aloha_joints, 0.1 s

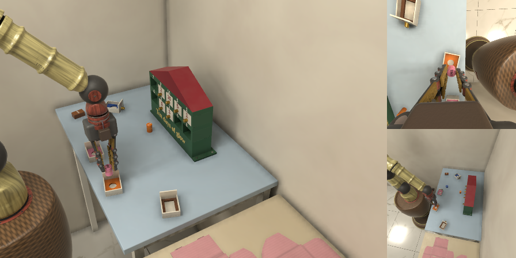R joints 31 -15 23 127 -2 44 78, 322 -179 102, 0 -2 -100, -95 30 -1, 23. Torso joints 129. Base. Camera -149 -967 881, 61 54 -59, 67 -74 1
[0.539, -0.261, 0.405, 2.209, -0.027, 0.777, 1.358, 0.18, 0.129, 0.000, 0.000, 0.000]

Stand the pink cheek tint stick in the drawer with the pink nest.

[0.366, -0.274, 0.406, 2.222, -0.005, 0.781, 1.550, 0.15, 0.129, 0.000, 0.000, 0.000]
